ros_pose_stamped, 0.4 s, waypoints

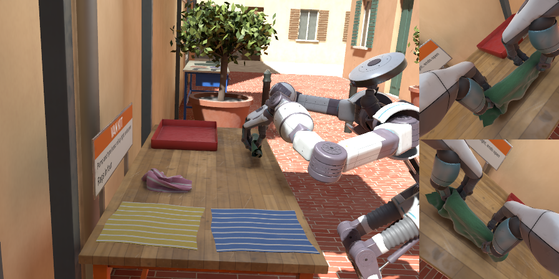R 667 -127 940, 0 -5 -100, 99 15 -1, 24, tips 23 31 154, 30 78 154, 6 74 155. L 691 26 938, 0 -4 -100, -94 34 -2, 0, tips 21 -45 152, 30 -63 153, 6 -59 153. Base. Camera 881 1900 1459, 0 -97 -26, -100 -2 4
right_pose: {position: {x: 0.6670, y: -0.1274, z: 0.9396}, orientation: {x: 0.653, y: 0.757, z: -0.020, w: 0.018}}
right_gripper: {position: 0.0244}
right_thumb: {thumb_x: 0.0227, thumb_y: 0.0310, thumb_z: 0.1538}
right_index: {index_x: 0.0300, index_y: 0.0778, index_z: 0.1542}
right_middle: {middle_x: 0.0057, middle_y: 0.0739, middle_z: 0.1551}
left_pose: {position: {x: 0.6913, y: 0.0255, z: 0.9378}, orientation: {x: 0.575, y: -0.818, z: 0.017, w: 0.010}}
left_gripper: {position: 0.0000}
left_thumb: {thumb_x: 0.0213, thumb_y: -0.0446, thumb_z: 0.1517}
left_index: {index_x: 0.0298, index_y: -0.0633, index_z: 0.1531}
left_middle: {middle_x: 0.0065, middle_y: -0.0592, middle_z: 0.1534}
base: {forward: 0.0000, left: 0.0000, turn_left: 0.000}

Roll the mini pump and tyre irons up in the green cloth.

right_pose: {position: {x: 0.6864, y: -0.1058, z: 0.9530}, orientation: {x: 0.631, y: 0.775, z: -0.029, w: 0.026}}
right_gripper: {position: 0.0103}
right_thumb: {thumb_x: 0.0233, thumb_y: 0.0511, thumb_z: 0.1488}
right_index: {index_x: 0.0298, index_y: 0.0691, index_z: 0.1516}
right_middle: {middle_x: 0.0061, middle_y: 0.0670, middle_z: 0.1526}
left_pose: {position: {x: 0.7019, y: 0.0489, z: 0.9475}, orientation: {x: 0.578, y: -0.816, z: 0.019, w: 0.010}}
left_thumb: {thumb_x: 0.0229, thumb_y: -0.0569, thumb_z: 0.1478}
left_index: {index_x: 0.0291, index_y: -0.0575, index_z: 0.1504}
left_middle: {middle_x: 0.0063, middle_y: -0.0557, middle_z: 0.1516}
base: {forward: 0.0001, left: 0.0000, turn_left: 0.000}
